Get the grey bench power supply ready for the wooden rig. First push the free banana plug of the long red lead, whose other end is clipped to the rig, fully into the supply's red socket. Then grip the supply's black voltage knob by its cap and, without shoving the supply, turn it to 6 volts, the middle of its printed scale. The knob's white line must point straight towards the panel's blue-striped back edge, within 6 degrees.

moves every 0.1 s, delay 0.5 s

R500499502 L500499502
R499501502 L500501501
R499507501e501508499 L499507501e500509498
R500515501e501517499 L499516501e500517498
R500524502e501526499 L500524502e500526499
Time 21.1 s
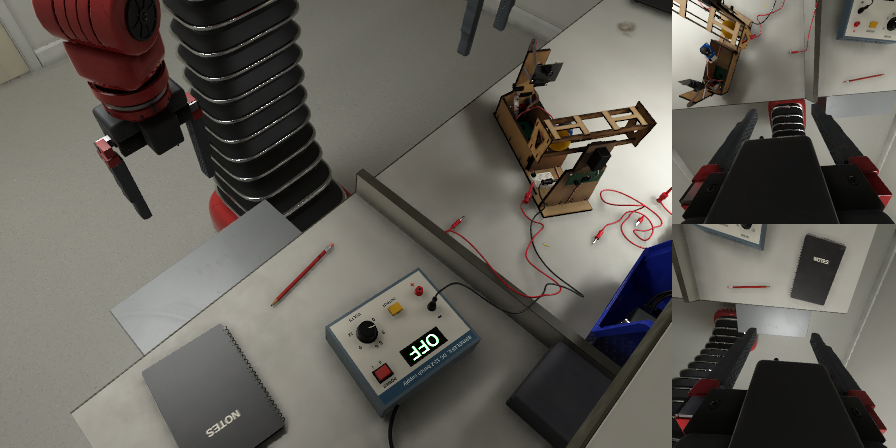C555 R453622343500600500428500431080e468560389 L557619415500600501428500431080e557557464

R500529502e501530499 L500529501e500529499
R500532501e500531499 L500532502e500530499
R500529501e501529499 L500530502e500529499
R500526502e501527499 L500527502e500527498
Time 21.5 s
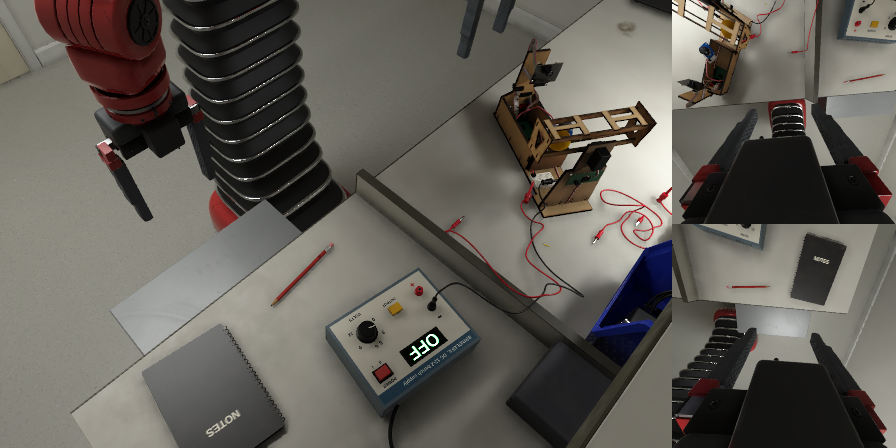C555 R453625343500600500428500431080e468563389 L557622415500600501428500431080e557560464

R500523502e501526499 L500524502e501526498
R500519502e501522499 L500519502e500521498
R499511501e501515498 L500511502e501515499
hold
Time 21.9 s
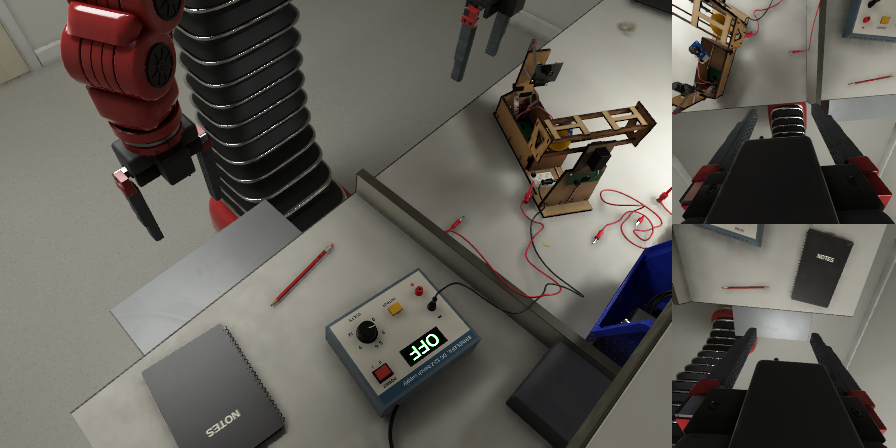C555 R453637343500600500428500431080e468574389 L557634415500600501428500431080e556570464

L499499501
R500499502
hold
hold
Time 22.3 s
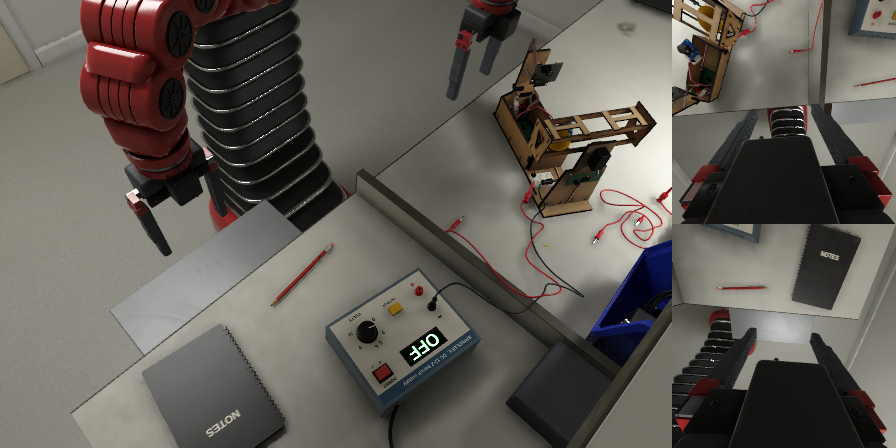C555 R453645343500600500428500431080e468582389 L557641415500600501428501431080e557579464

R513511499500506510460
R527523497500511520460e548523501 Le500500497
R542532497497514525460e564528506 Le500500497
R549532499494514523460e565524511 Le500501498
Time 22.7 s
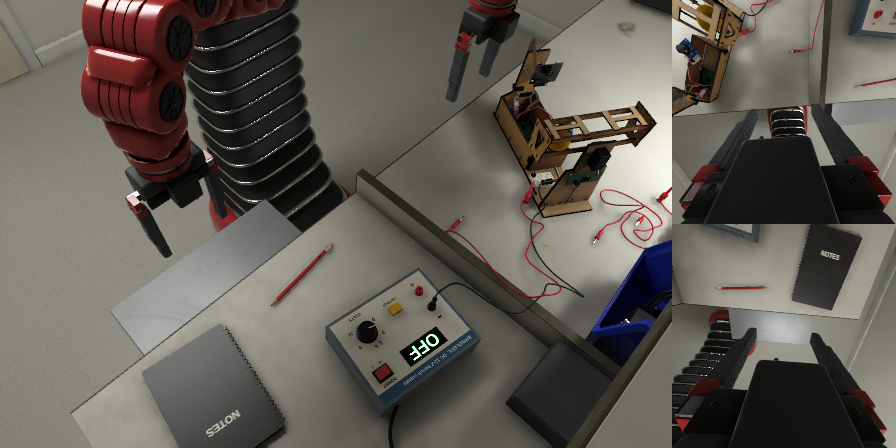C555 R453645343500600500428500431080e468583389 L557641415500600501428500431080e557579463

R554531501490513517500
R555530504490512510500e547521515
R556530508490513502500e537516514 Le502499499
R557530513493514495500e528511512 Le499500498
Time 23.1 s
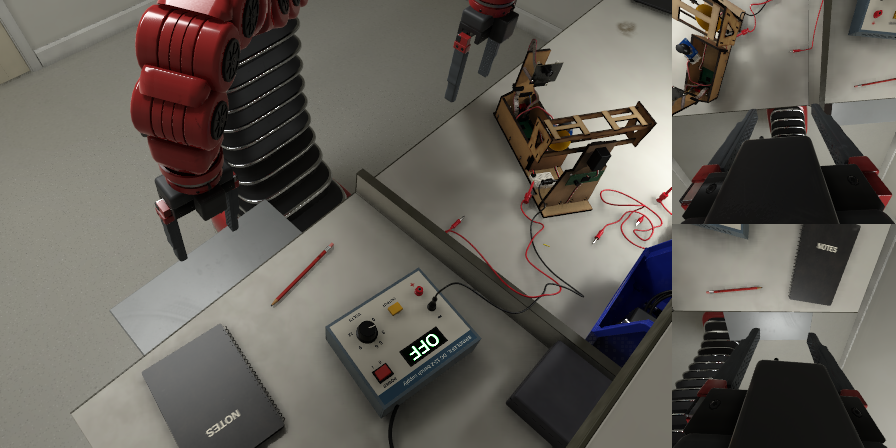C555 R461652342481598501422486439056e480589390 L557641415500600501428501431080e556579463

R558530518495517490500e520508509
R560529522498520485500e513503505 Le499496499
R560525526502523482500
R559524532506526481500e503500498 Le500500499
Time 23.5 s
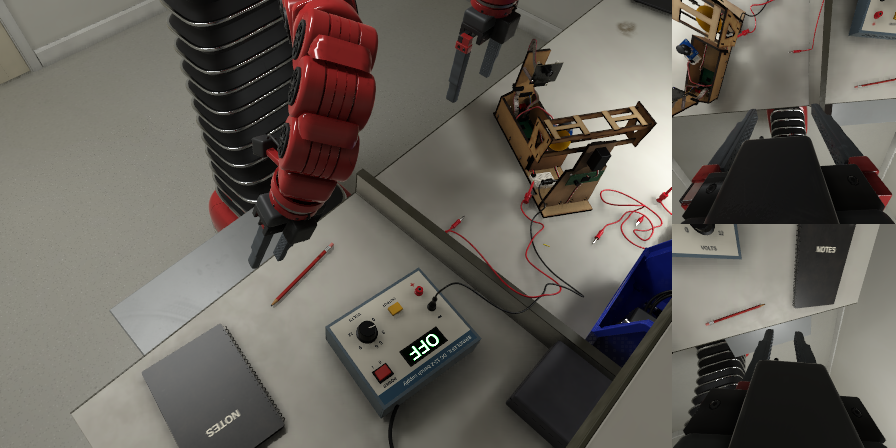C555 R481664342466594495417467455030e499597395 L557641415500600501428500431080e557579464

R557517532508527481500e500502495
R555514533511528482500e498501493
R552511534513529483500e496505491
R550509535516529485500e496503490
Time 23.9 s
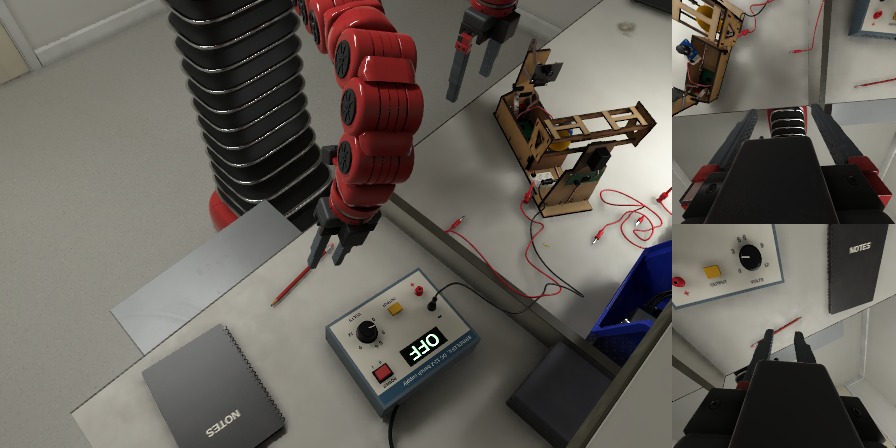C555 R502675350479598499405480478030e504598398 L557642415500600501428500431080e556578464

R548505534518528487500e495504487 Le501502497
R546505534520528488500e494507485
R544507536522527490500e495513486
R544508536522527492500
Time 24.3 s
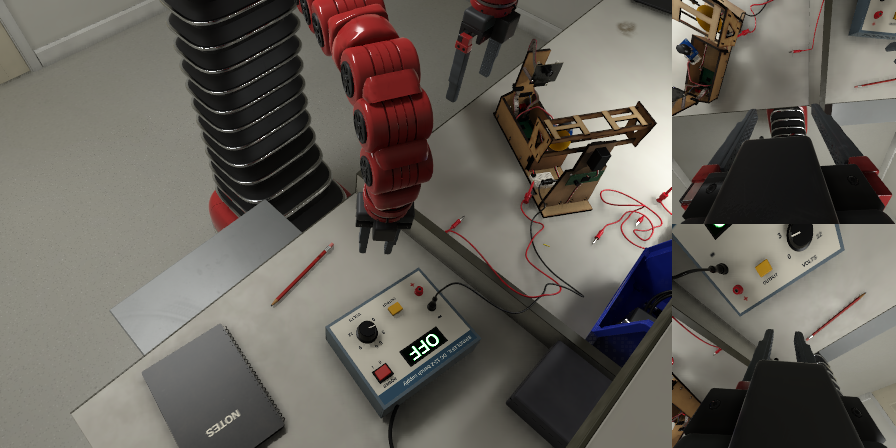C555 R523681361503599514401501512030e505599397 L557641415500600501428500431080e557579464

R544515537522525494500
R542523537520522495500
R535531531514516496500
R527535524506510496500
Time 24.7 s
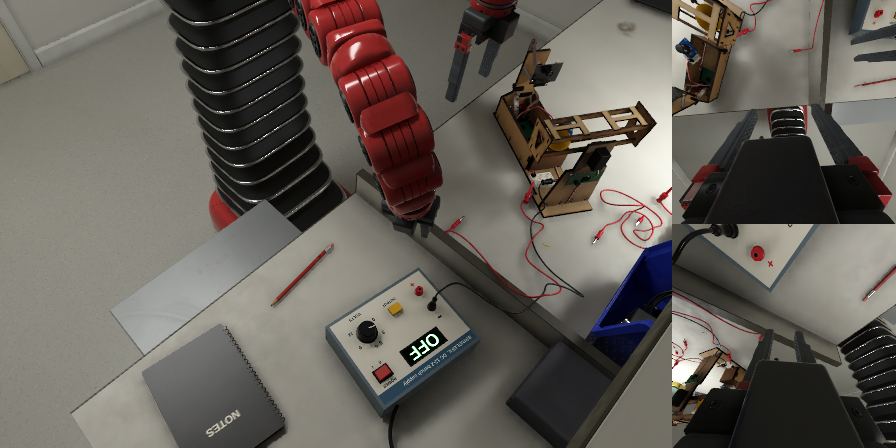C555 R540684373525592532412507547030e503601393 L557642415500600501428500431080e557580464

R519529514500505497500
R511520509497501497500
R504511503
hold
